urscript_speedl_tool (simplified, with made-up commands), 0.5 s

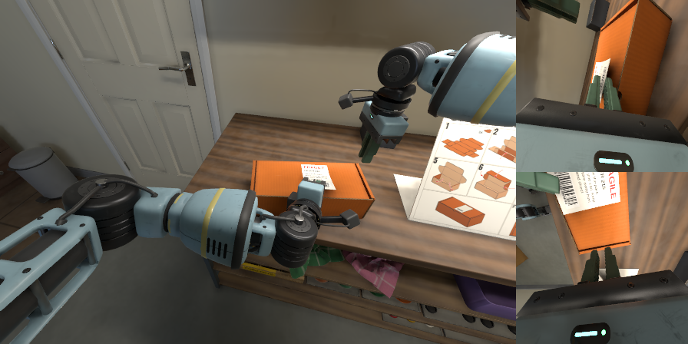R 271 326 399, 1 100 -2, 4 2 100, 12. L 153 386 345, 45 31 84, -2 94 -34, 8. Base. Camera 1319, 0 69 72, 100 0 0

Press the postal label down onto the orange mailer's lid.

right: speedl(in_tool([0.052, 0.000, 0.018, 0.00, 0.00, 0.00]), a=5)
right: rq_move(227)
left: speedl(in_tool([-0.052, -0.009, -0.108, 0.00, 0.00, 0.00]), a=5)
left: rq_move(176)
set_base([0.000, 0.000, 0.000])
